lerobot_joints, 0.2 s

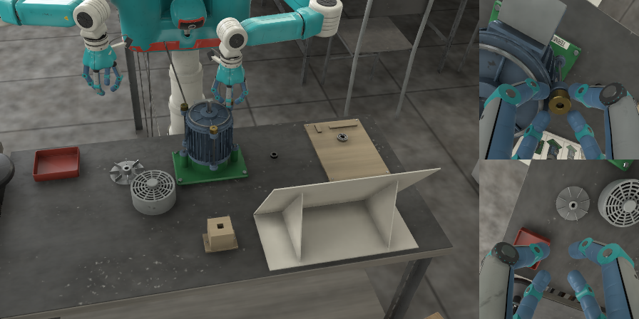R joints 78 67 -59 112 98 -98 79, 422 -262 301, 0 -1 -100, 96 -29 0, 30, tips 0 -22 123, 22 0 123, 0 22 123, -22 0 123. L joints 82 37 -70 101 -92 91 -115, 424 83 221, 0 -1 -100, -96 26 0, 30, tips 0 22 123, 22 0 123, 0 -22 123, -21 0 123. Torso joints 467. Base. Camera 1606 -150 1118, -71 16 -69, 19 98 4
{"right_j1.pos": 78.0, "right_j2.pos": 67.1, "right_j3.pos": -58.6, "right_j4.pos": 112.0, "right_j5.pos": 98.4, "right_j6.pos": -98.0, "right_j7.pos": 79.1, "right_grip.pos": 24, "right_thumb_x.pos": 0.0, "right_thumb_y.pos": -21.9, "right_thumb_z.pos": 122.9, "right_index_x.pos": 21.9, "right_index_y.pos": 0.0, "right_index_z.pos": 123.0, "right_middle_x.pos": 0.0, "right_middle_y.pos": 21.9, "right_middle_z.pos": 123.1, "right_ring_x.pos": -21.8, "right_ring_y.pos": 0.0, "right_ring_z.pos": 122.9, "left_j1.pos": 82.2, "left_j2.pos": 37.1, "left_j3.pos": -69.8, "left_j4.pos": 101.4, "left_j5.pos": -91.8, "left_j6.pos": 91.0, "left_j7.pos": -115.1, "left_grip.pos": 24, "left_thumb_x.pos": 0.0, "left_thumb_y.pos": 21.8, "left_thumb_z.pos": 122.8, "left_index_x.pos": 21.8, "left_index_y.pos": 0.0, "left_index_z.pos": 122.9, "left_middle_x.pos": 0.0, "left_middle_y.pos": -21.9, "left_middle_z.pos": 122.9, "left_ring_x.pos": -21.3, "left_ring_y.pos": 0.0, "left_ring_z.pos": 123.2, "t1.pos": 466.7, "forward.pos": 0.0, "left.pos": 0.0, "turn_left.pos": 0.0}

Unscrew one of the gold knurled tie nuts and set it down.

{"right_j1.pos": 78.0, "right_j2.pos": 67.1, "right_j3.pos": -58.6, "right_j4.pos": 112.0, "right_j5.pos": 98.4, "right_j6.pos": -98.0, "right_j7.pos": 79.1, "right_grip.pos": 25, "right_thumb_x.pos": 0.0, "right_thumb_y.pos": -22.6, "right_thumb_z.pos": 122.6, "right_index_x.pos": 22.7, "right_index_y.pos": 0.0, "right_index_z.pos": 123.3, "right_middle_x.pos": 0.0, "right_middle_y.pos": 22.3, "right_middle_z.pos": 123.2, "right_ring_x.pos": -22.5, "right_ring_y.pos": 0.0, "right_ring_z.pos": 122.9, "left_j1.pos": 82.2, "left_j2.pos": 37.0, "left_j3.pos": -70.3, "left_j4.pos": 101.6, "left_j5.pos": -92.2, "left_j6.pos": 90.9, "left_j7.pos": -125.8, "left_grip.pos": 18, "left_thumb_x.pos": 0.0, "left_thumb_y.pos": 17.8, "left_thumb_z.pos": 122.8, "left_index_x.pos": 17.8, "left_index_y.pos": 0.0, "left_index_z.pos": 122.9, "left_middle_x.pos": 0.0, "left_middle_y.pos": -17.9, "left_middle_z.pos": 122.9, "left_ring_x.pos": -16.3, "left_ring_y.pos": 0.0, "left_ring_z.pos": 123.2, "t1.pos": 466.7, "forward.pos": 0.0, "left.pos": 0.0, "turn_left.pos": 0.0}
